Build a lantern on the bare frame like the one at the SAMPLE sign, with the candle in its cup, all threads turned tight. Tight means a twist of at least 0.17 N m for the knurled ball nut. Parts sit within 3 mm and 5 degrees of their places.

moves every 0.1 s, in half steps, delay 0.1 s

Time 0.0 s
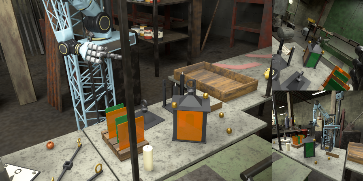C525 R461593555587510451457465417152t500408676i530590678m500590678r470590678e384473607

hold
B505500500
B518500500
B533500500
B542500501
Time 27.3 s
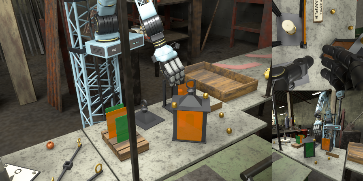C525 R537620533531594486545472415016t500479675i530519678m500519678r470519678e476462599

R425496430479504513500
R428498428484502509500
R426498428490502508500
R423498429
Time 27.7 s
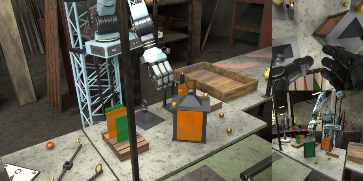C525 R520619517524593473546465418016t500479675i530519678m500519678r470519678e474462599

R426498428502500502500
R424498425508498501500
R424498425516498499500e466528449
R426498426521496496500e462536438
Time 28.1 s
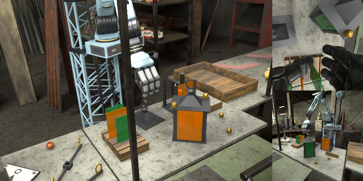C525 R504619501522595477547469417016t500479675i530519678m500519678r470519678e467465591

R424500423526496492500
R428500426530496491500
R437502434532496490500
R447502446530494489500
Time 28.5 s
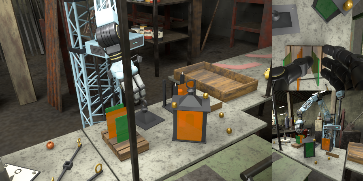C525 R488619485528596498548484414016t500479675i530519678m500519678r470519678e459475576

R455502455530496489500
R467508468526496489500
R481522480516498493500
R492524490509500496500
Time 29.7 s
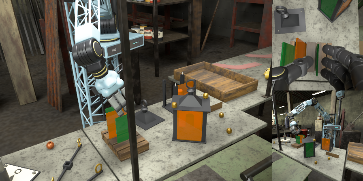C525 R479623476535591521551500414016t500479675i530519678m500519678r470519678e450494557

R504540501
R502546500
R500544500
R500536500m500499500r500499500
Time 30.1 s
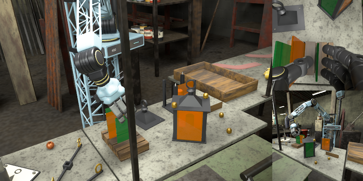C525 R480632476535591521551500414016t500479675i530519678m500519678r470519678e450498555

R500522502t500504500i500496500m500496500r500496500
R500510502
R500504500i500496500m500496500r500496500
Rt500504500i500496500m500496500r500496500
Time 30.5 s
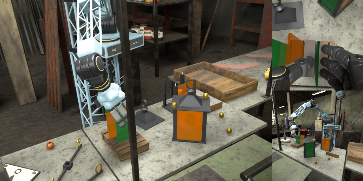C525 R480636476535591521551500414010t500482675i530515678m500515678r470515678e450501553

Rt500504500i500496500m500496500r500496500
Rt500504500i500496500m500496500r500496500
R500498500t500504500i500496500m500495500r500496500
Rt500499500i500496500m500495500r500496500
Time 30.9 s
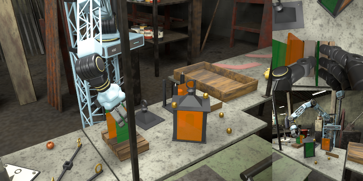C525 R480636476535591521551500414002t500485676i530511678m500511678r470511678e450501553

Rt500502499i500499499m500499499r500499499
Rt500510496i500496498m500496498r500496498
R500498500t500519491i500493496m500493496r500493496
R500482500t500520490i500491496m500491496r500491496
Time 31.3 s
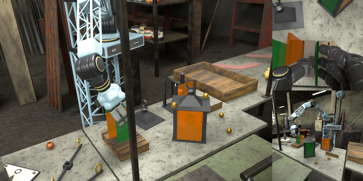C525 R480636476535591521551500414000t500486675i530510678m500510678r470509678e450501553

R502462500m500490496r500490496
R511438508500504502500i500491496
R522420514500510502500
R542414524499520504500
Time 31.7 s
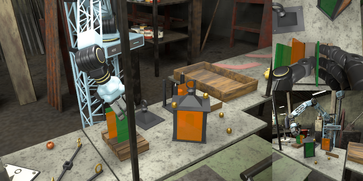C525 R481627477535591520549500413000t500488675i530509677m500509678r470509677e450496556

R559420535499528508500
R570424539499532508500
R570424541499532508500
R566424540499532508500
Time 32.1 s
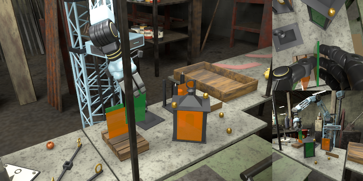C525 R494609484534593511529500404000t500488675i530509677m500509678r470509677e458480570

R570426541499532508500
R573430544499532508500
R573434548497534508500
R574442554497536506500
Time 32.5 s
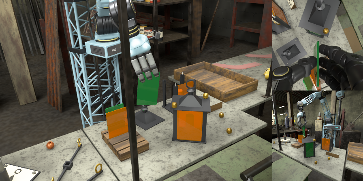C525 R509594493530595501504500400000t500488675i530509677m500509678r470509677e467467587

R575448560497536506500
R574460564497534506500
R573470568497534504500
R572482572498532502500
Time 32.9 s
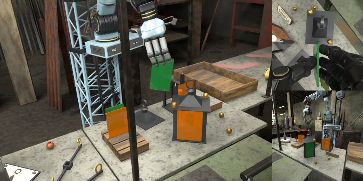C525 R526584507526596491477497403000t500488675i530509677m500509678r470509677e474458605

R570490576496532501500
R563496576496530501500e505480560
R558498575494528501500e499482553
R550500572494528499500
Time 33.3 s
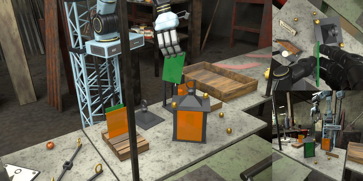C525 R540582523522596481455493411000t500488675i530509677m500509678r470509677e477453620

R546500571496526497500
R542498571496526497500
R539498568496524497500
R535500567496522497500
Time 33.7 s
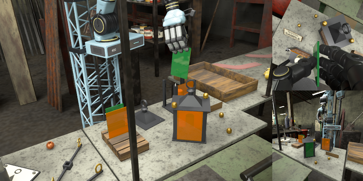C525 R550582539519595474438491422000t500488675i530509677m500509678r470509677e478450631

R531500565494522497500
R529500564494522497500
R529498566494522497500
R528500568496522497500
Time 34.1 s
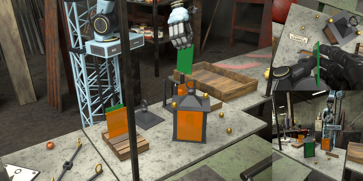C525 R557582553517593467426490434000t500488675i530509677m500509678r470509677e478449640

R526504568496524497500
R526506568494524497500
R526514561494520497500
R518526544496514497500
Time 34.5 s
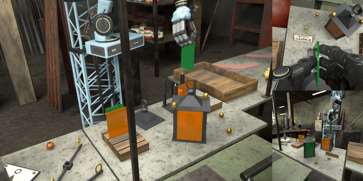C525 R562583568513591461415490448000t500488675i530509677m500509678r470509677e480448648

R510536524498508498500
R504540509500504500500
R502532502
R500516500
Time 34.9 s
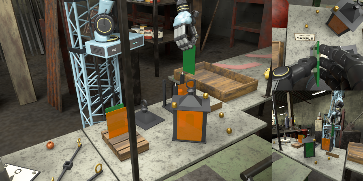C525 R564591572511591459412490453000t500488675i530509677m500509678r470509677e486450651

hold
hold
hold
R500502500t500518492i500491497m500489495
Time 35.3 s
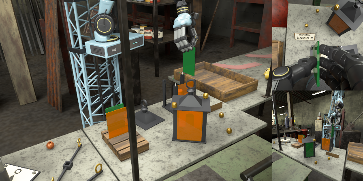C525 R564592572511591459412490453000t500488675i530509677m500509678r470509677e487450651

R500504500
R502508498
R502510498500502500500
R502510498
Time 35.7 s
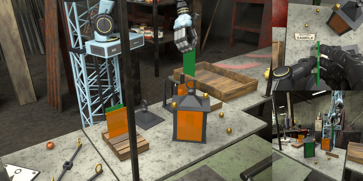C525 R565593572511591459412490453000t500488675i530510678m500509678r470509677e489451651

R500510500
R500510500
R500508500
R500508500
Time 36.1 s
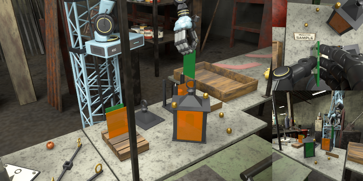C525 R565596572511591459412490454000t500488675i530510678m500509678r470509677e491452651

R498510500
R498508500
R500504502
hold
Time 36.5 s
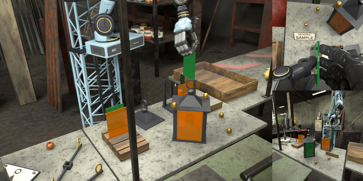C525 R565597572511591459412490454000t500488675i530510678m500509678r470509677e493452651

hold
hold
R500514500502500500500
R500534500
R500554498
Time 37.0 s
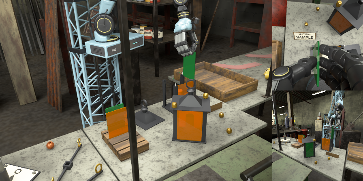C525 R565599572511591460412490453000t500488675i530510678m500509678r470509677e494453650

R500568500
R502576502500500500500
R502578500
R500578500
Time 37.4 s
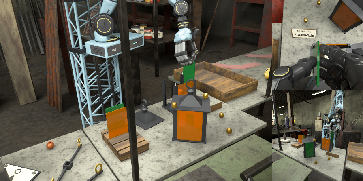C525 R565613572510591460412490454000t500488675i530510678m500509678r470509678e507459650

R500576500500500500500
R500568500
R500556500
R500538500
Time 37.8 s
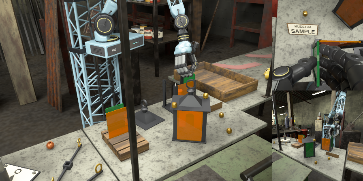C525 R565630572510591460412489454000t500488675i530509678m500509678r470509678e522469650

R500526500t500513494i500493497m500492496r500492497
R500514500t500504498i500497499m500497499r500497499
Rt500499500i500501500m500501500r500501500
hold
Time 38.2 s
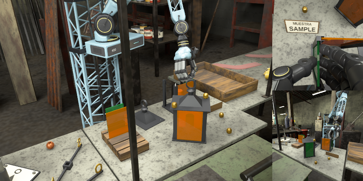C525 R565636572510591460412489454000t500487675i530510678m500510678r470510678e528473650

R500500500i500501500m500501500r500501500
Rt500499500i500501500
Rt500497500i500503500m500503500r500503500
Rt500492500i500508500m500508500r500508500
Ri500507500m500507500r500507500
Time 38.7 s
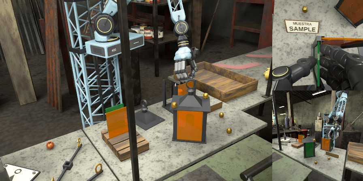C525 R565636572510591460412489454004t500485675i530512678m500512678r470512678e528473650

Rt500496500
hold
R500492500
R500474500
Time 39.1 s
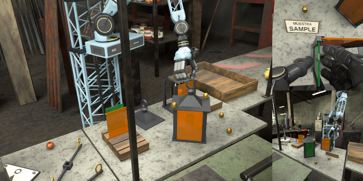C525 R565636572510591460412489454016t500479675i530519678m500519678r470519678e528473650

R494450497
R486428489500496502500e424448480
R472428477500488502500e414446468
R454450459500478502500e428460461
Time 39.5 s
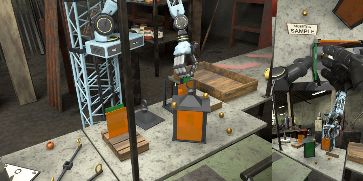C525 R564626572510591460413489452017t500479675i530519678m500519678r470519678e518466649

R448472452502472502500e439472453
R449484454502476502500e448480452
R456488462500480502500e453484455
R461490467500482502500e457486458
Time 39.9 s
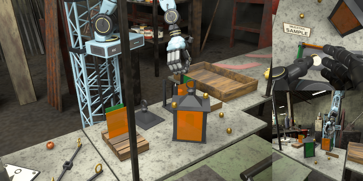C525 R554619562516591462422488438017t500479675i530519678m500519678r470519678e504459640

R463490469500482502500
R463492469499482504500
R465492469499484504500
R467494470499484504500
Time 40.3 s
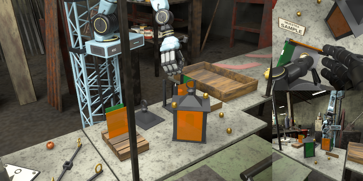C525 R546617555519591464432486428017t500479675i530519678m500519678r470519678e495456631

R465494469499484504500
R463494469499484504500e459496470
R459494466497482504500e460496473
R458494464497480506500e459496468
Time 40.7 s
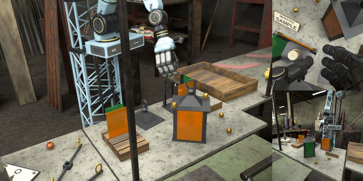C525 R538615548520592466442483420017t500479675i530519678m500519678r470519678e485455623

R454494459497480508500e457498468
R446496452496476509500e457500468
R435496444494470513500e459502468
R426496436491468517500e461504467
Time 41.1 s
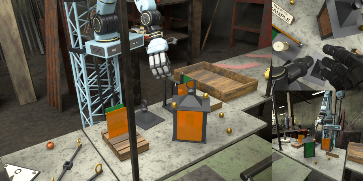C525 R528614539521592466456478413017t500479675i530519678m500519678r470519678e477455616

R426500436491468517500e463506467
R437500444494472513500e465506469
R451500457497478508500e463506471
R458500464499480506500e461506471
